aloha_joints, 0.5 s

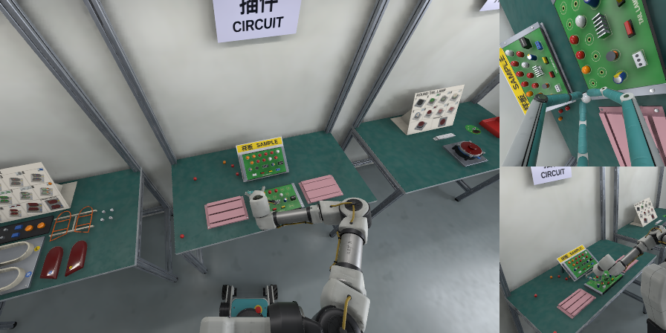R joints 82 32 -115 115 26 -71 -35, 635 -37 847, 63 3 -77, -60 65 -47, 13, tips 0 -7 199, 15 8 199, -13 8 199. Torso joints 364. Base. Camera 77 -5 1880, 58 0 -81, 0 -100 0
[1.428, 0.560, -2.002, 2.006, 0.451, -1.235, -0.607, 0.08, 0.000, -0.007, 0.199, 0.015, 0.008, 0.199, -0.013, 0.008, 0.199, 0.364, 0.000, 0.000, 0.000]

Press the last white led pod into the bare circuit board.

[1.479, 0.754, -1.892, 1.941, 0.846, -0.969, -0.690, 0.00, 0.000, -0.003, 0.197, 0.006, 0.005, 0.196, -0.004, 0.005, 0.196, 0.365, 0.000, 0.000, 0.000]
